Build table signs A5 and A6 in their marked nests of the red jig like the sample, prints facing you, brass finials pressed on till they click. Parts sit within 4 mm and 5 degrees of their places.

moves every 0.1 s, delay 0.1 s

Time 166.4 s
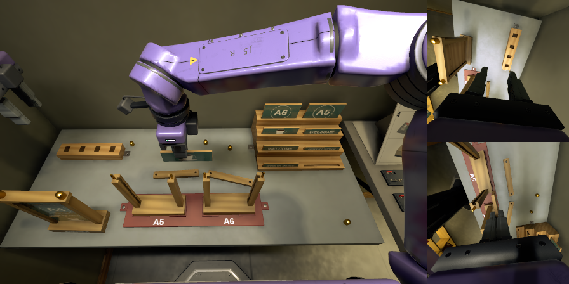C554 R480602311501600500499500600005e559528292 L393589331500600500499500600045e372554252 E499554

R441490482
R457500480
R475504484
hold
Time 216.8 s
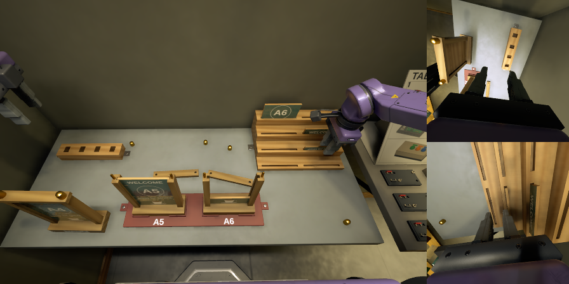C554 R593640340500600500499500600024e623551270 L393589331500600500499500600045e372554252 E499554

R499521515
R500521508
R500516503
R500510501500500500500
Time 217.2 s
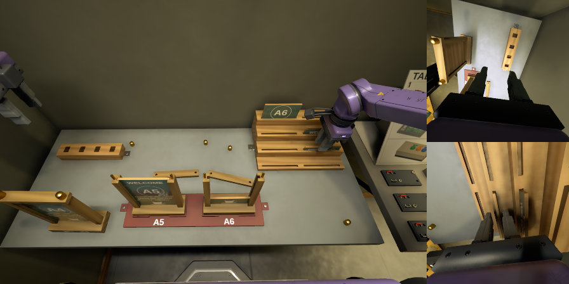C554 R593646346500600500499500600024e619553276 L393589331500600500499500600045e372554252 E499554

R500505500
hold
hold
R500500499500500500476
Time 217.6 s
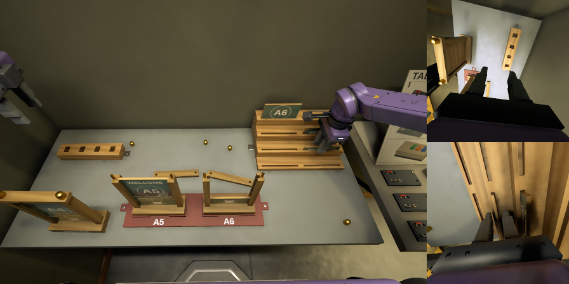C554 R593648346500600500499500600024e619554277 L393589331500600500499500600045e372554252 E499554

hold
R500500500
hold
hold
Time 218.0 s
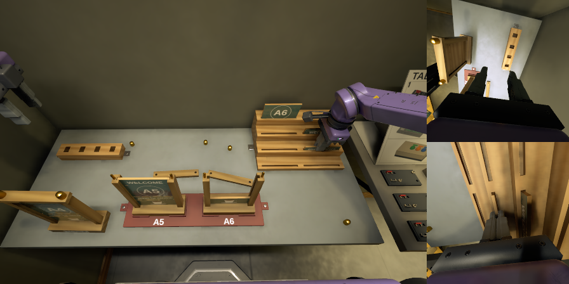C554 R593648346500600500499500600005e619554277 L393589331500600500499500600045e372554252 E499554

hold
R498488499
R493476496
R478467489
R462465481
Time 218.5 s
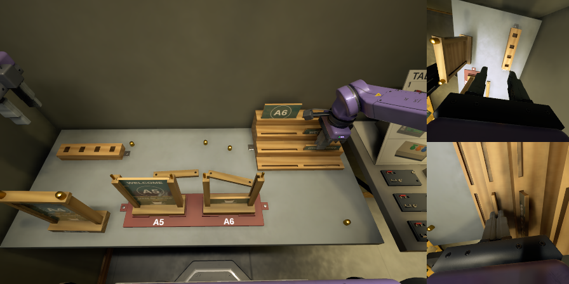C554 R592645346500600500499500600005e619553276 L393589331500600500499500600045e372554252 E499554

R447466475e495477494
R439466471
R436466470
R435466469
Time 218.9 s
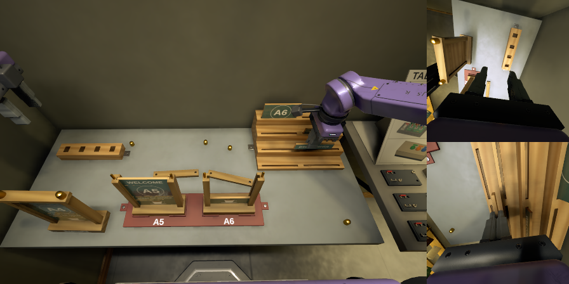C554 R577634339501600500499500600005e618546274 L393589331500600500499500600045e372554252 E499554

R435467468
R435467468
R435467468
R434467468
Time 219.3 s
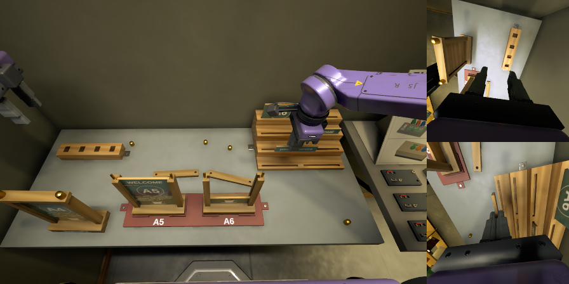C554 R557624329501600500499500600005e614539275 L393589331500600500499500600045e372554252 E499554

R434466468
R434466468
R434466469
R434467468
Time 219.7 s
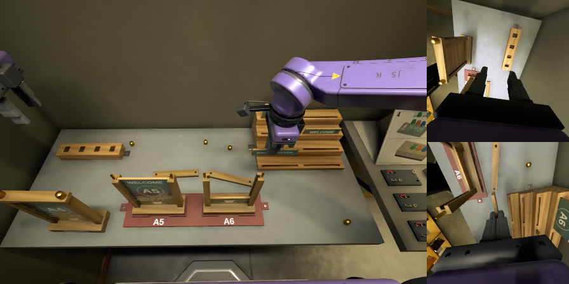C554 R537613320501600500499500600005e606533278 L393589331500600500499500600045e372554252 E499554

R434467469
R437469469
R448479469
R462490471
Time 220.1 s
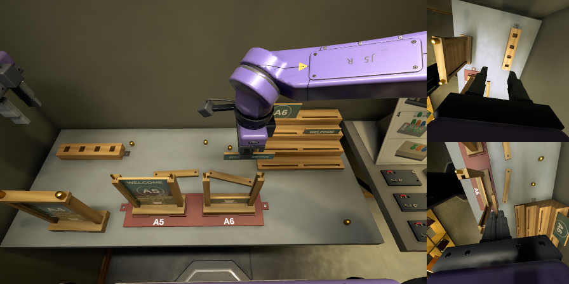C554 R518604311501600500499500600005e594526282 L393589331500600500499500600045e372554252 E499554

R477498478
hold
R496500495
hold
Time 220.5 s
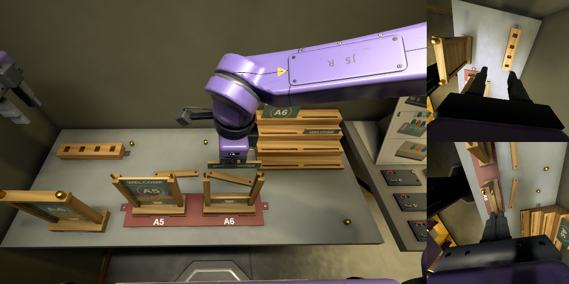C554 R511602304501600500499500600005e588524283 L393589331500600500499500600045e372554252 E499554

hold
R500501494
R500502488
R500503486500500501500
R500503488
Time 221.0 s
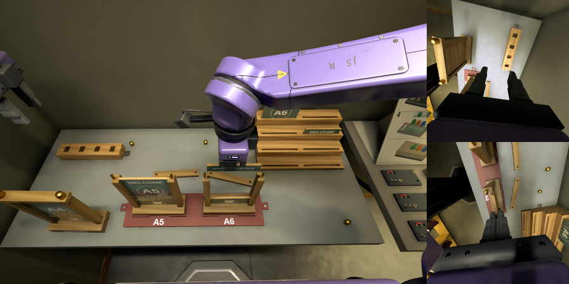C554 R510603302500600500499500600005e588524283 L393589331500600500499500600045e372554252 E499554

R501504492
R500505496
R500507498499499500500
R500509499
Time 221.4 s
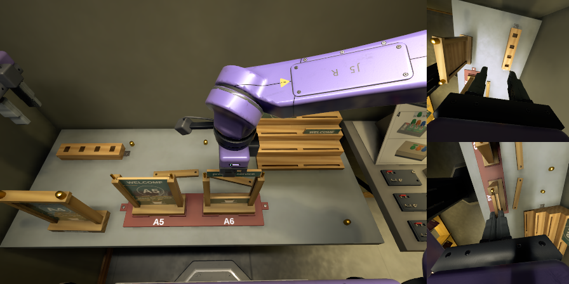C554 R510604300500600500499500600005e589524283 L393589331500600500499500600045e372554252 E499554

hold
R501505500500500500500
hold
hold
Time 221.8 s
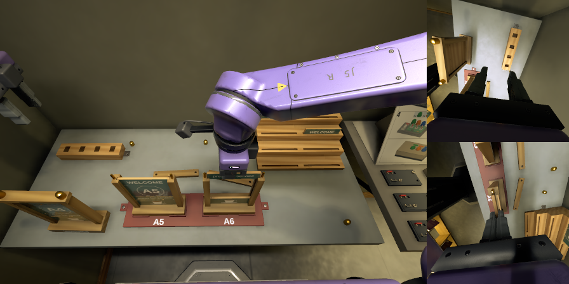C554 R510606300500600499499501600005e589525284 L393589331500600500499500600045e372554252 E499554

hold
R500515500
R500531500e492507510
R500552500
R500565500
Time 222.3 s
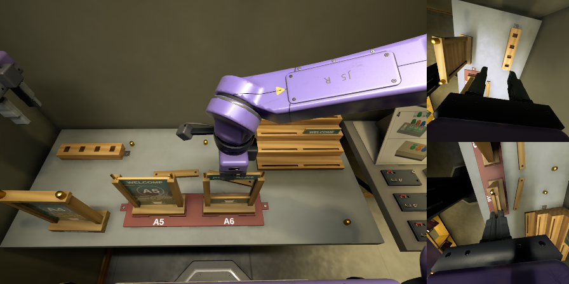C554 R510609300500600499499501600005e588526285 L393589331500600500499500600045e372554252 E499554

R500568499
R500563499
R500550499
R500536499
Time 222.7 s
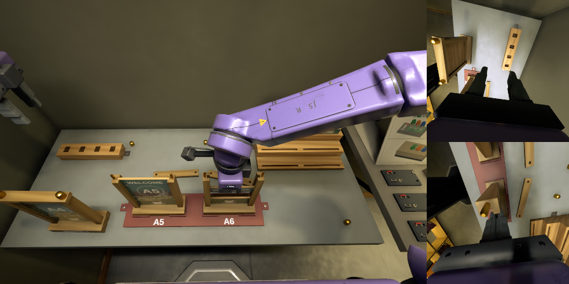C554 R510629300500600499499501600005e583533292 L393589331500600500499500600045e372554252 E499554

R500522500
R501512500500500500519
hold
hold
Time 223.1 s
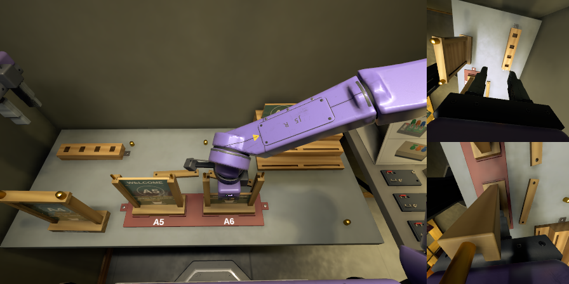C554 R510638300500600499499501600016e581537295 L393589331500600500499500600045e372554252 E499554

hold
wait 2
R500486500
R500472501500500500503
R503455505501500500500
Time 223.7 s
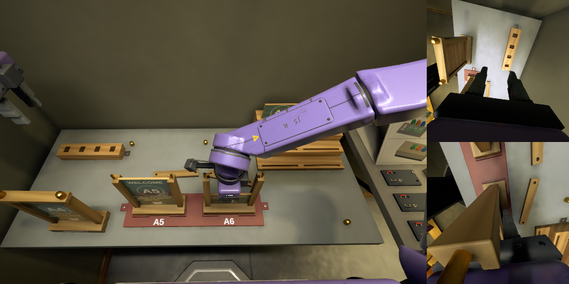C554 R511638300500600499499501600024e581537295 L393589331500600500499500600045e372554252 E499554

R507445509501500500505
R513438516
R517436521501500500504
R521438527
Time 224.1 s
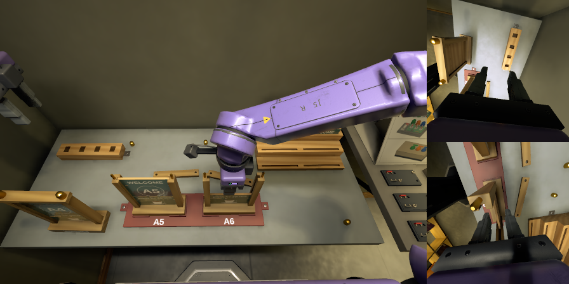C554 R512623302500600500499500600032e587531290 L393589331500600500499500600045e372554252 E499554

R525444533501500500500
R531461541e520492481
R538480549502500499500
R543497555502500499500
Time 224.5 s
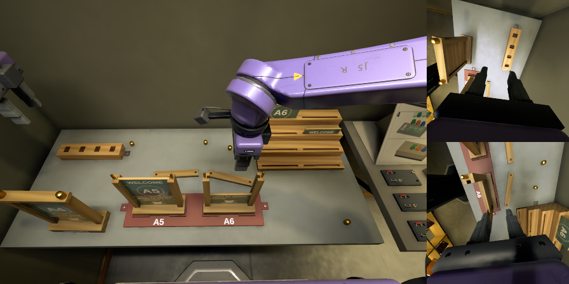C554 R519606311499600501499499600036e595526282 L393589331500600500499500600045e372554252 E499554

R545506559503500499500
R546511560
R546512559503500499500
R546513559503500499500
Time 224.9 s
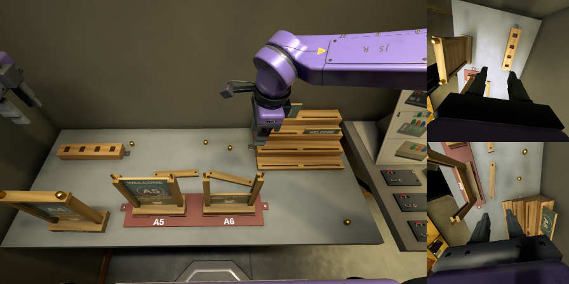C554 R532605328499600503499497600036e599529281 L393589331500600500499500600045e372554252 E499554

R545513559503500499500
R545513559503500500500
R544513557503500500500
R539512549503500500500
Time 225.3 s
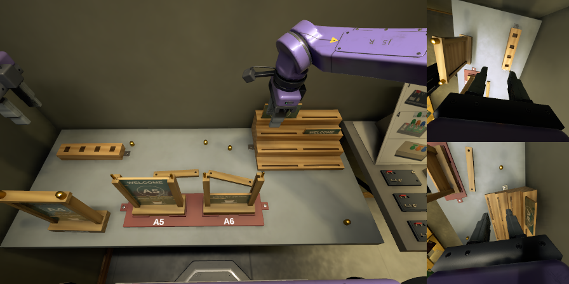C554 R545609346500600505499495600036e601533283 L393589331500600500499500600045e372554252 E499554

R531510540503500499500
R520506526
hold
hold
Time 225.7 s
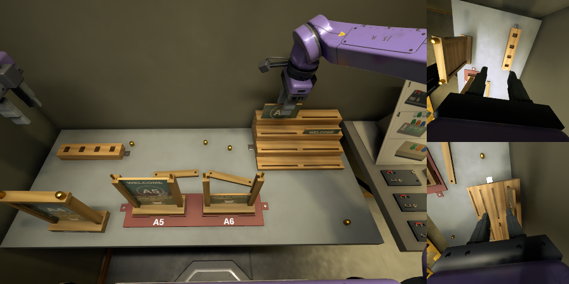C554 R556612359500600507499493600036e600538286 L393589331500600500499500600045e372554252 E499554

hold
hold
R500504510
R500507520500501500500
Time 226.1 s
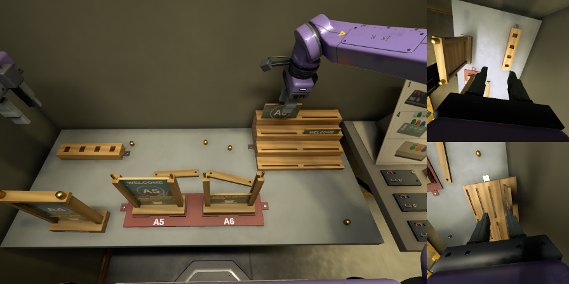C554 R557612361500600508499492600036e600538287 L393589331500600500499500600045e372554252 E499554

R499513525
R499518523
R499521515
R500522508
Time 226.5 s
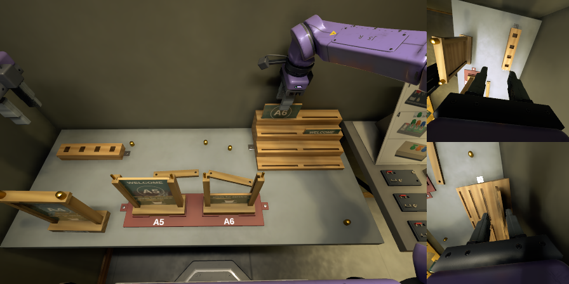C554 R556616367500600508500492600036e596541291 L393589331500600500499500600045e372554252 E499554

R501516503
R501511501
hold
hold
